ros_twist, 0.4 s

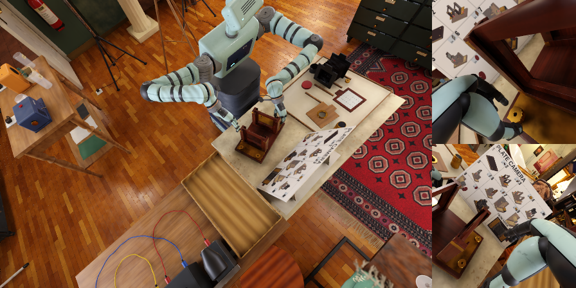R 458 -342 254, 0 0 -100, 99 17 0, 81, tips 13 -10 103, 18 89 104, 3 90 105. L 537 -82 59, -2 -10 -99, -99 15 0, 20, tips 13 -16 105, 13 -62 106, 5 -36 62. Base. Camera 867 -563 1037, -43 12 -89, 63 75 -20

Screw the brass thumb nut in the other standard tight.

right_twist: {linear: {x: 0.000, y: 0.000, z: 0.000}, angular: {x: 0.00, y: 0.00, z: 0.00}}
right_gripper: {position: 0.081}
right_thumb: {thumb_x: 0.000, thumb_y: 0.000, thumb_z: 0.000}
right_index: {index_x: 0.000, index_y: 0.000, index_z: 0.000}
right_middle: {middle_x: 0.000, middle_y: 0.000, middle_z: 0.000}
left_twist: {linear: {x: 0.002, y: 0.010, z: -0.001}, angular: {x: -0.40, y: 0.03, z: 0.32}}
left_gripper: {position: 0.021}
left_thumb: {thumb_x: 0.000, thumb_y: 0.000, thumb_z: 0.000}
left_index: {index_x: 0.000, index_y: 0.000, index_z: 0.000}
left_middle: {middle_x: 0.000, middle_y: 0.000, middle_z: 0.000}
cmd_vel: {linear: {x: 0.000, y: 0.000}, angular: {z: 0.000}}
